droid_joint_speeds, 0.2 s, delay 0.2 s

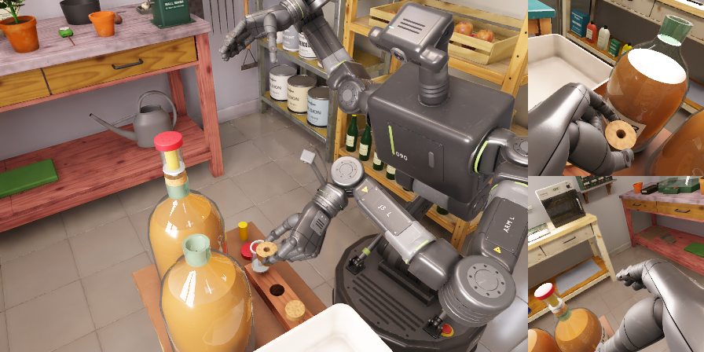R joints 43 120 36 128 96 -77 123, 439 -285 481, 68 41 -60, 56 -83 7, 96, tips 15 -12 123, 21 106 124, 4 106 125, -13 107 122, -28 104 102. L joints 98 19 -76 116 21 -102 144, 606 -20 185, 56 -53 -64, -69 -73 0, 23, tips 16 -20 124, 15 -72 125, 6 -44 64, -10 -41 57, -22 -41 52. Torso joints 71. Camera 957 443 800, -48 -64 -59, -78 62 -4

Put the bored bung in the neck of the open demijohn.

[0.01, 0.00, 0.01, -0.01, 0.01, -0.01, -0.01, 0.00, 0.000, 0.000, 0.000, 0.000, 0.000, 0.000, 0.000, 0.000, 0.000, 0.000, 0.000, 0.000, 0.000, 0.000, 0.000, 0.35, 0.05, 0.31, -0.42, 0.49, 0.42, -0.62, 0.92, 0.000, 0.000, 0.000, 0.000, 0.000, 0.000, 0.000, 0.000, 0.000, -0.005, -0.004, -0.004, 0.000, 0.000, 0.000, -0.003]
